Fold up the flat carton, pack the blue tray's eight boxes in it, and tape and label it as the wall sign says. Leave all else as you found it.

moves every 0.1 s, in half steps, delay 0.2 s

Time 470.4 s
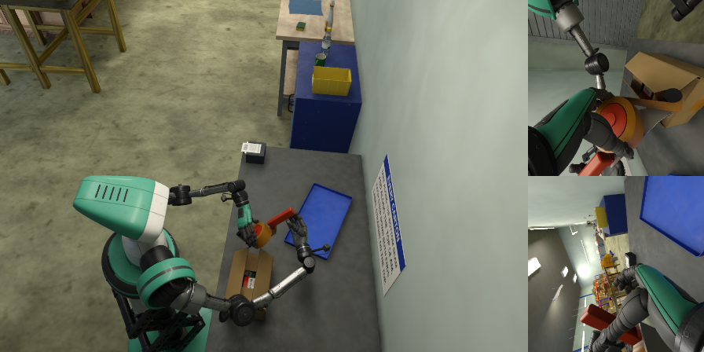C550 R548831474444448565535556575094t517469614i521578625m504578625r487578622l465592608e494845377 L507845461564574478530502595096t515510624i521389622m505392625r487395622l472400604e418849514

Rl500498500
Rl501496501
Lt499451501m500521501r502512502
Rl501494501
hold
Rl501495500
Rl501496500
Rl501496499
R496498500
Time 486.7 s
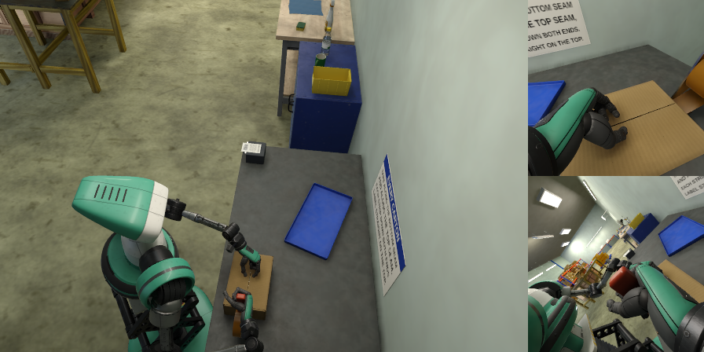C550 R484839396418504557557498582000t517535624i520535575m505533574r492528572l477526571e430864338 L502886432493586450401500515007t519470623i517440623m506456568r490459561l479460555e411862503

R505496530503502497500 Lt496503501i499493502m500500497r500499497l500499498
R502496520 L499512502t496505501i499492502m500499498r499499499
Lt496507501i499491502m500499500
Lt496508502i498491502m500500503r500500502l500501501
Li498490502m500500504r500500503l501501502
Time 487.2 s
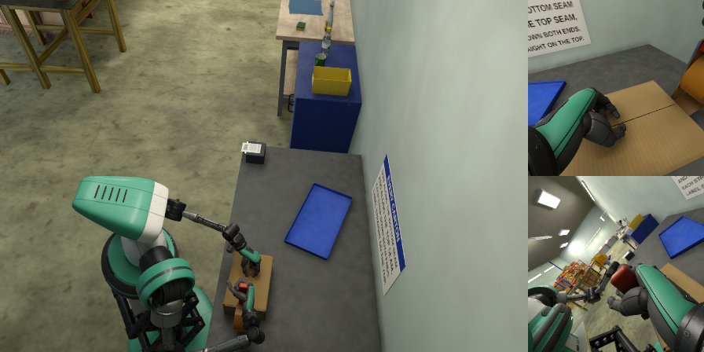C550 R485839402419505558558500581000t518539624i520536575m505534574r492528571l477526570e432865339 L502886432493586450401501514006t519468622i517440623m506456564r490458558l478459553e411862503

Lt496508502m500501504r500501503l501501503
Lt496509502i499491502m500500503r500501503l501501503
Li499491502m500500503r500501503
R501490507508496497500 Ll500500502
R501484509505496498500 L499516502m500500502
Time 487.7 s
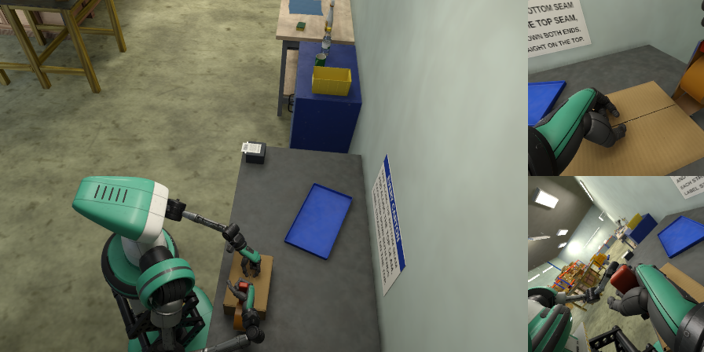C550 R485839402419505558558500581000t518539624i520536575m505534574r492528571l477526570e432865339 L502886432494586450401501514008t519469623i516436623m506456570r490459562l479461556e411862503

R501474513503496497500 Lm500500502r500500501
R501470518501496498500 L497518503r500500501l500500501
R503470523498496499500 L497520503
R504474528496496498500
R505478530494498498500
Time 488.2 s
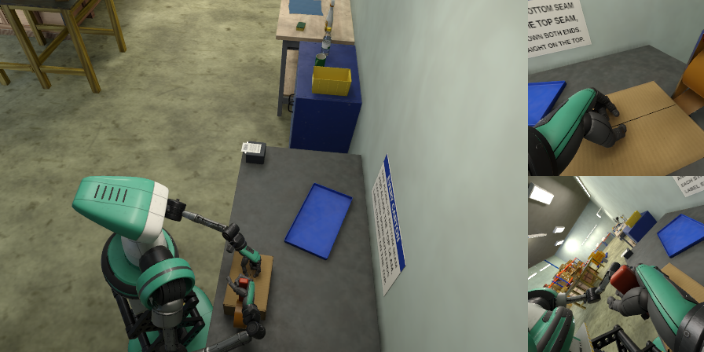C550 R485834405418507557557505582000t518539624i520536575m505534574r492528572l477526570e436863337 L502886432494586450401501514009t519470623i516435624m506457572r490460564l478460558e410863503

R504480532492498499500
R505482535491498501500
R505484535491498501500
R506488537492498499500 Lr500500501
R506492537492498499500
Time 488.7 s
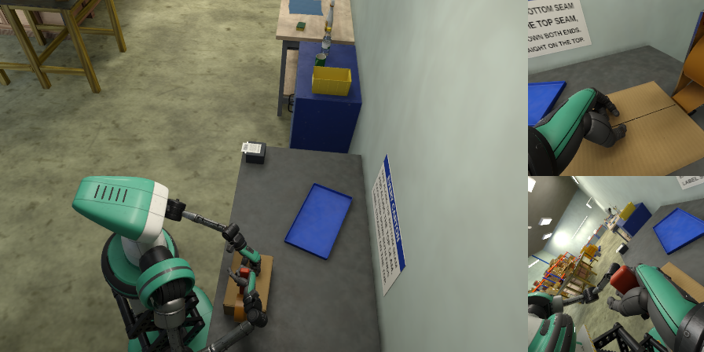C550 R486830413418513556557516580000t518539624i520536575m505534574r492528572l477526570e444860334 L502886432494586449401501514009t519470623i516435624m506456572r490460564l478460558e410863503

R506496537492498499500
R506500537491498501500 L499520502
R509502536491498501500
R507504535488500502500
R508506534486500503500
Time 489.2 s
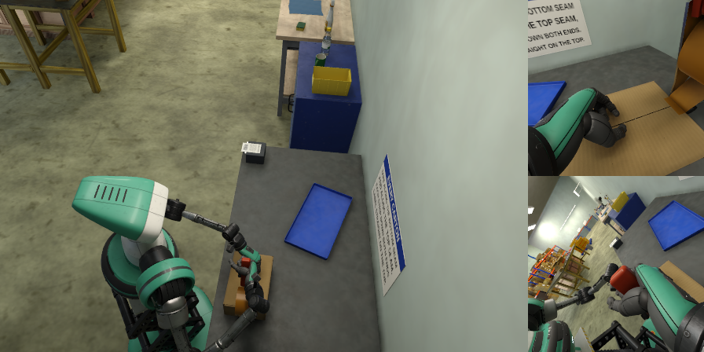C550 R487829422417519553556527578000t518538624i520536575m505534574r492528572l477526571e453855332 L502886432494586449401501514009t519470623i517435624m506456572r490460565l478460558e410863503

R508508534484500502500
R508512534484500502500
R507512535487500501500
R508512538489500500500
R508512538493500501500
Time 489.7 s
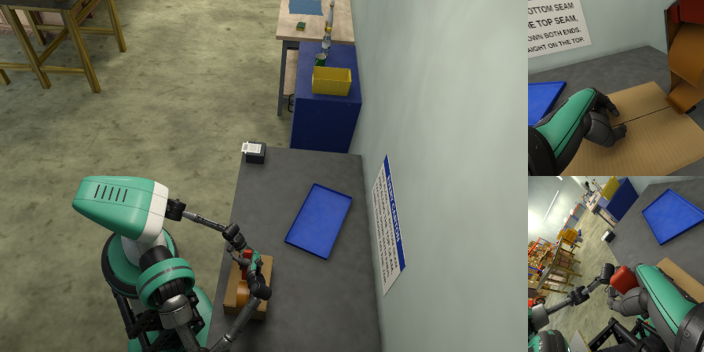C550 R488832431417524550555539574000t518538624i520536575m505534574r492528572l477526571e463850331 L502886432494586449401501514009t519470623i517435624m506456572r490460565l478460558e410863503

R508514542496500500500
R509514545496500500500
R511512550
R511508552
R509506547504500502500
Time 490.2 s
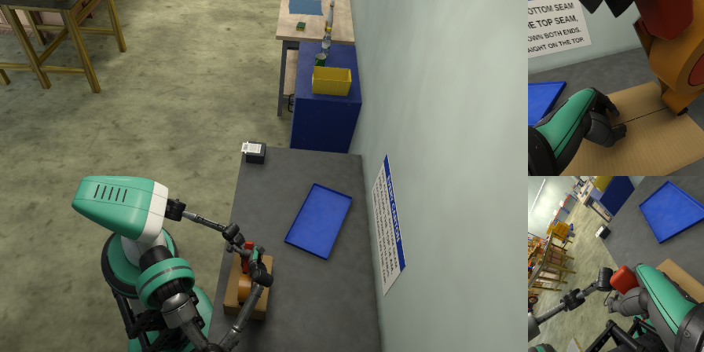C550 R489835441417527548555544571000t518538624i520536575m505534574r492528572l477526571e473846335 L502886432494586449401501514009t519470623i517435624m506456572r490460565l478460558e411863503

R507504535
R504502521
R503502508506502500500
hold
R502502501
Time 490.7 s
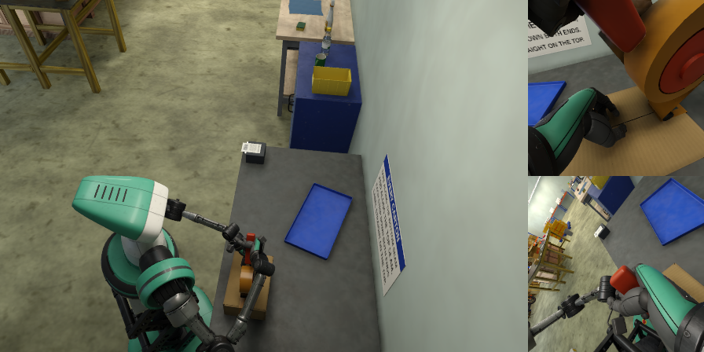C550 R491835448417528548556545570000t518538624i520536575m505534574r492528572l477526571e478847340 L502886432494586449401501514009t519470623i517435624m506456572r490460565l478460558e411863503

L497516501m500500501
R502496501 L492498503503500499500t496509502i499492502l500500501
R502492501 L490478504502500494500t496511502i498491502m500500501r500500501
R502492501 L492476503t497510501i499493501m500500501
L496484500499500497500m500500501
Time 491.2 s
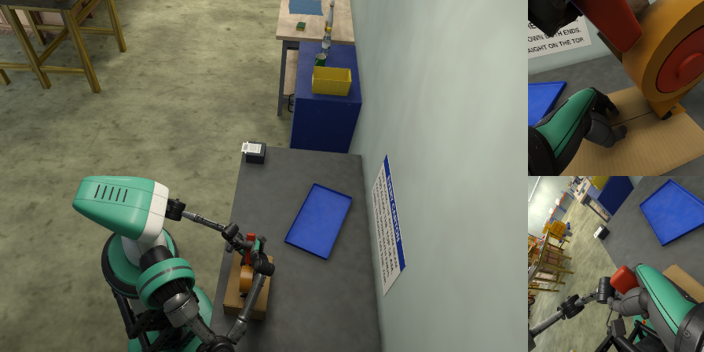C550 R491835448417527548555544570000t518538624i520536575m505534574r492528572l477526571e478847340 L501884433496587450401503514021t516478625i515427626m506456573r490460565l478460559e409863504

R498498499
hold
Lt500495500i500504500
L497500503500502494500t500489500i500509500
L490498504499504487500t500487500i500513500
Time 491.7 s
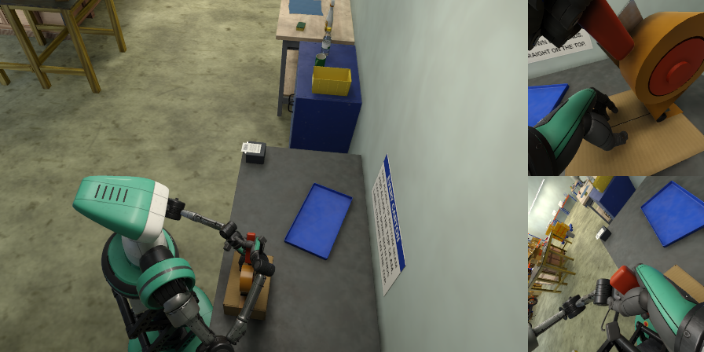C550 R491834448417527549555543571000t518538624i520536575m505534574r492528572l477526571e478847340 L501883433496587450401504514025t515481624i515426626m506457574r490460566l478460559e409863505

L481498509499508476500t500488500i501512500
L476496512500510470500t500490497i501511497m500500499r500500499
L472496514499512465500t500501500i500503500m500500501r500500501
L473496513499512465500t500499500i500501500r500500501
L472498514499512465500t501487496i502514495m500500499r500500499l501500499
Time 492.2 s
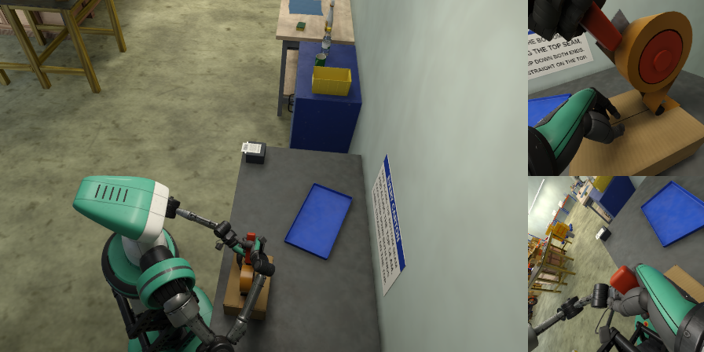C550 R491834448417527549555543571000t518538624i520536575m505534574r492528572l477526571e478847340 L497882435511586450405524521000t515465623i516442624m506457574r490460566l478460559e399864509

L473498513499512465500t500501500i500501500m499500500r500501500l501500501
L473498513499512465500t500496499i501504499m500500499r500500499l501500500
L473498513499512465500t500496499i500504499m500500497r500500497l500500497
L473496513499512465500t500500501i500499500m501500500r500499500l500501500
L473498513499512465500t500504502i499493502m500500501r500500501
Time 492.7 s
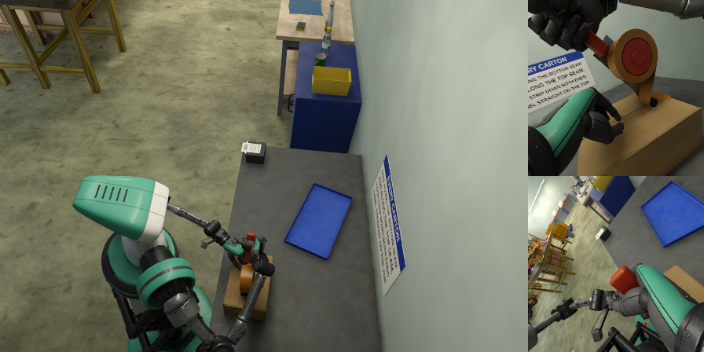C550 R491834448417527549555543571000t518538624i520536575m505534574r492528572l477526571e478847340 L490881439533578447422554531000t516461623i517448623m506456572r490460564l479460558e387863518

L478504510500510470500i499493502l500500502
L483512510498506478500t500503501
R501502507 L491520505498504488500
R504504517499500502500 L497526503500502496500
R506508533495500502500 L500524500
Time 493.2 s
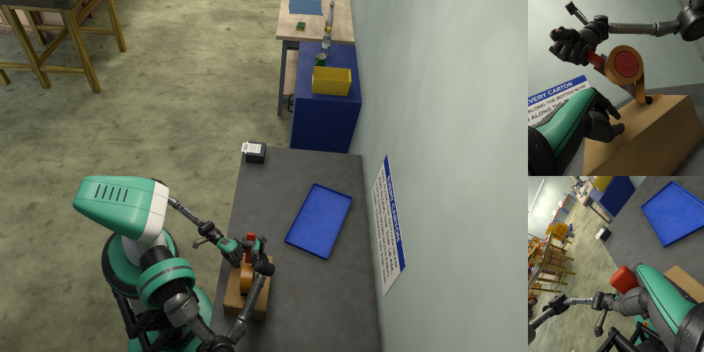C550 R491834449417527548555544571000t518538624i520536575m505534574r492528572l477526571e478847341 L486882441545570445436568535001t515465625i516442625m506456574r490460566l479461559e385854528

R507514546493500501500 L500518500
R507516555493500501500 L500514500
R509516556493500501500 Lt498506501
R510516554495500502500 Lt498509502
R510516554495500502500 Lt497511502
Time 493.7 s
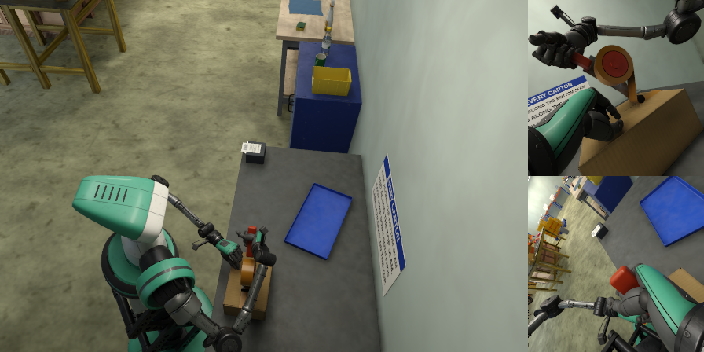C550 R492838460416530546555550567000t518538624i520536575m505534574r492528572l477526571e485848351 L486885441545570444437569535000t517459622i516442625m506456574r490460566l479461559e387852529

R509516556496502500500 Lt497512503
R509514556497502501500 Lt497513503
R509510556499500502500 Lt497514503
R509506556 Lt497515504
R510504558 Lt496516504
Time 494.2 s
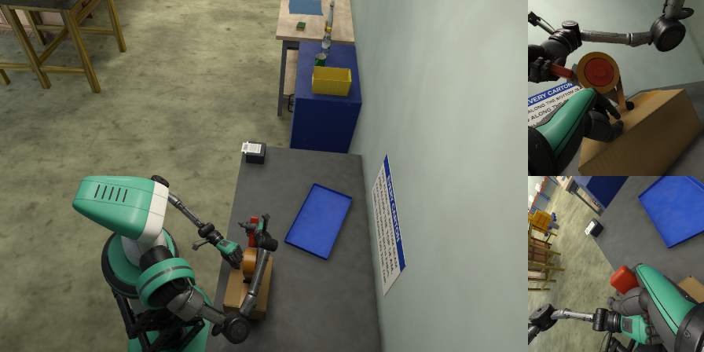C550 R494841474416533543554555563000t518538624i520536575m505534575r492528572l477526571e490848365 L486885441545570444437569535000t516460622i516442625m506456574r490460566l479461559e387852529

R510502558 L501510498t496517504
R511502557
R509502556506502500500 Lt496518503
R509502556 Lt496519503
R511502557 Lt496520503
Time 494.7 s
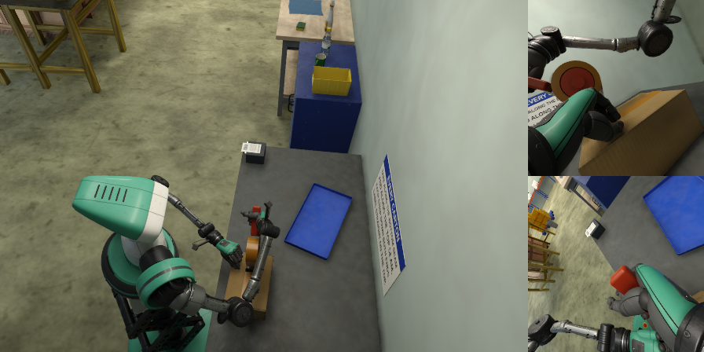C550 R496842488416533543554556563000t518538624i520536575m505534575r492528572l477526571e493847379 L486885441546569444437569535000t516461623i516442625m506456574r490460566l479461559e387852529

R511504557
R511502557504500502500 Lt495521503
R510502554 Lt495522503
R511502552
R510506550504502502500 Lt495523503
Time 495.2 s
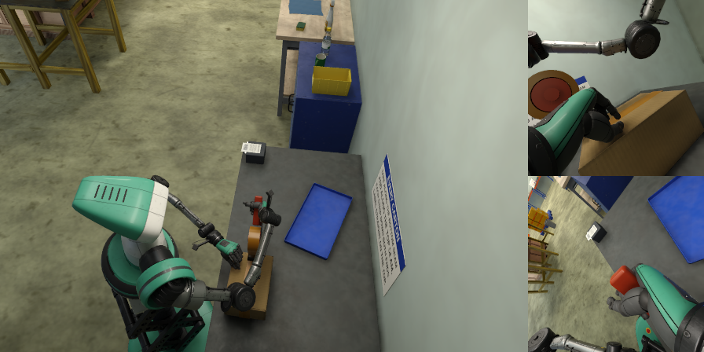C550 R498842502416533542554557562000t518538624i520536575m505534574r492528572l477526571e494844393 L486885441546569444437569534000t516462623i516442625m506456574r490460566l479461559e387852529

R509508547500502500500 Lt495523503
R509514545497502501500 Lt495524503
R508516542493502501500
R508520538488502502500 Lt495525503
R507524535487500501500 Lt494525503
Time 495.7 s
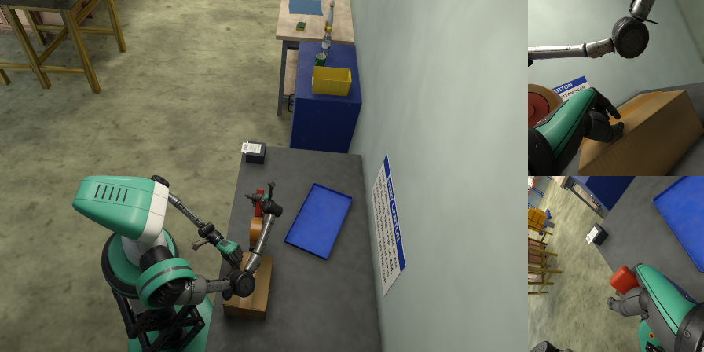C550 R500845514416533542553559561000t517538624i520536575m505534575r492528572l477526571e493840404 L486884441546569444437570534000t516463623i516442625m506456574r490460566l479461559e387852529

R506532526487500501500 Lt494526503
R506538518487502501500 Lt494526503
R503540508487502499500 Lt494526503
R502536501487500499500 Lt494526503
R500526496 Lt494527502
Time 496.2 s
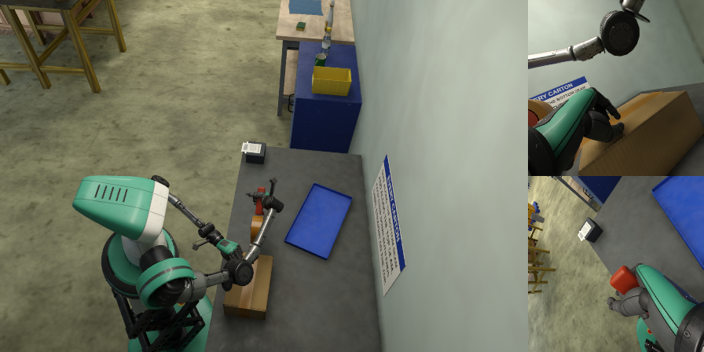C550 R501855520415535539552565555000t517538624i520536575m505534575r492528572l477526571e491837412 L486884441546569444437570534000t515464624i516442625m506456574r490460566l479461559e387852529

R500516494492500499500 Lt494527502
R502508494
R502502496494500500500 Lt494528502
R501500498494500500500
hold
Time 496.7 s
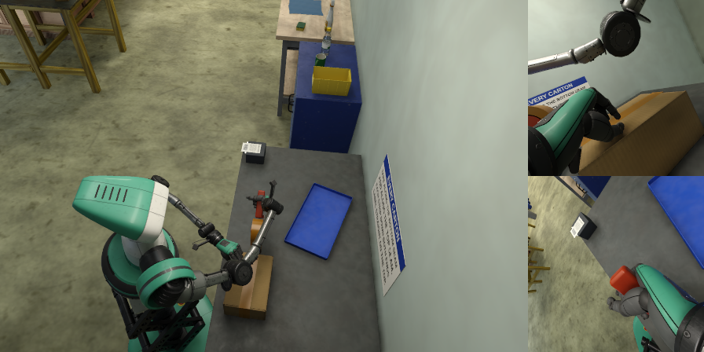C550 R501858519415536538552567553000t517538624i520536575m505534575r492528572l477526571e490838412 L486884441546569444437570534000t515464624i516442625m506456574r490460566l479461559e387852529

hold
R499498497
R499498493
R499498491
R501500492494500500500
R502500494492500499500
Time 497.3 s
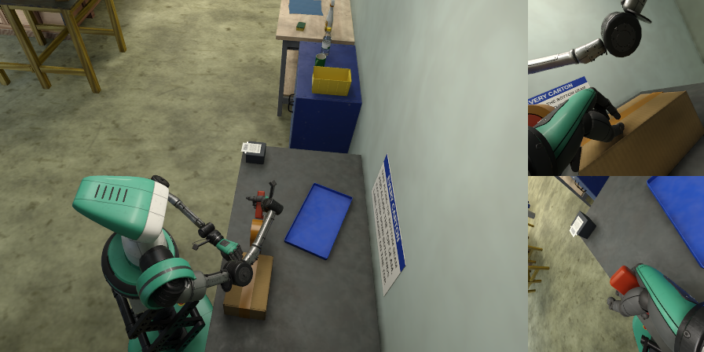C550 R501858518415536538552567553000t517538624i520536575m505534575r492528572l477526571e491838411 L486884441546569444437570534000t515464624i516442625m506456574r490460566l479461559e387852529

R502500496489500500500
R501498498489500500500
R501500498489500500500 Lt494528501
R501500498487500501500
R502500496487500501500 Lt494527501
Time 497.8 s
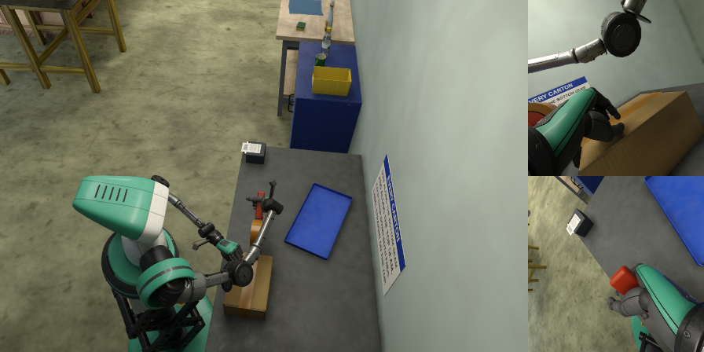C550 R501859517415537537552569550000t517538624i520536575m505534575r492528572l477526571e491838411 L486884441546569444437570534000t516464624i516442625m506456574r490460566l479461559e387852529

R501498498496500498500 L500500500500500500500
R501496498499500497500
Lt494524502
Lt495519502
R500500500 Lt496517502
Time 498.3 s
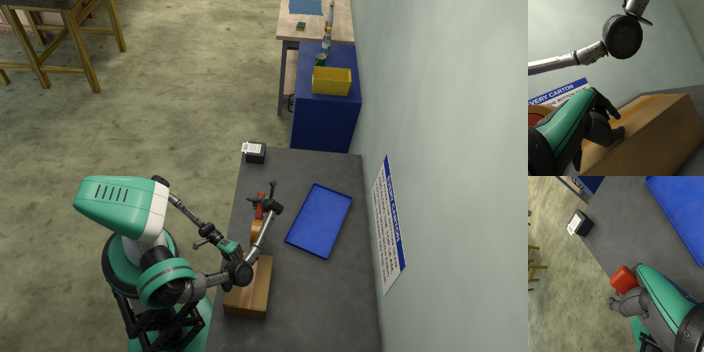C550 R501858517415537537552568551000t517538624i520536575m505534575r492528572l477526571e491838411 L487883440547568443438571534007t514471624i516442625m506456574r490460566l479461559e387852529

Lt496515502
R501498498 Lt496514502
R499498491 Lt496513502
R497500486 Lt497512502
R498508484 Lt497511502
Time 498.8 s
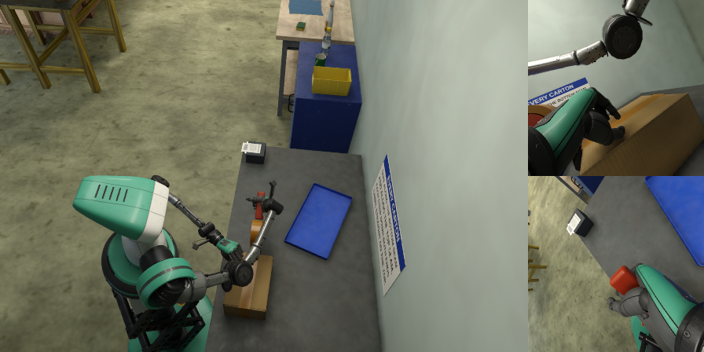C550 R501858517415537537552568551000t517538624i520536575m505534575r492528572l477526571e491838410 L486883441546568443438571534006t514470625i516442625m506456574r490460566l479461559e387852529

R500522485 Lt497511502
R501540483 Lt496510502
R501552481
R501558481 Lt496510501
R503554488 Lt496510501
